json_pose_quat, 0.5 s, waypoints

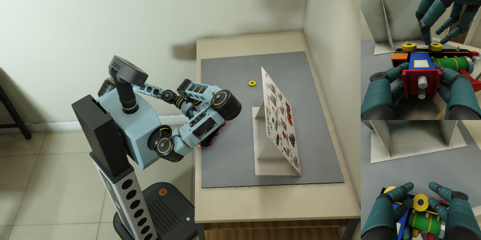R 394 -131 888, 33 -47 -82, -82 -58 0, 28, tips 19 -21 132, 19 23 131, -19 23 131, -19 -24 131. L 402 -34 825, 27 -95 -19, -96 -28 3, 38, tips 19 27 131, 19 -27 130, -19 -27 131, -19 27 131. Base. Camera -373 -1099 2213, 35 59 -72, 78 -61 -13
{"right": {"position": [0.394, -0.131, 0.888], "rotation": [0.138, 0.847, -0.439, 0.267], "gripper": 0.028, "thumb": [0.019, -0.021, 0.132], "index": [0.019, 0.023, 0.131], "middle": [-0.019, 0.023, 0.131], "ring": [-0.019, -0.024, 0.131]}, "left": {"position": [0.402, -0.034, 0.825], "rotation": [0.392, 0.622, -0.456, 0.502], "gripper": 0.038, "thumb": [0.019, 0.027, 0.131], "index": [0.019, -0.027, 0.130], "middle": [-0.019, -0.027, 0.131], "ring": [-0.019, 0.027, 0.131]}, "base": [0.000, 0.000, 0.000]}

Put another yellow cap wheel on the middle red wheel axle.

{"right": {"position": [0.393, -0.132, 0.892], "rotation": [0.139, 0.846, -0.439, 0.268], "gripper": 0.000, "thumb": [0.019, -0.009, 0.128], "index": [0.019, 0.006, 0.126], "middle": [-0.019, 0.006, 0.126], "ring": [-0.019, -0.006, 0.126]}, "left": {"position": [0.402, -0.034, 0.826], "rotation": [0.393, 0.622, -0.456, 0.502], "gripper": 0.023, "thumb": [0.019, 0.017, 0.128], "index": [0.019, -0.009, 0.125], "middle": [-0.019, -0.008, 0.125], "ring": [-0.019, 0.009, 0.126]}}
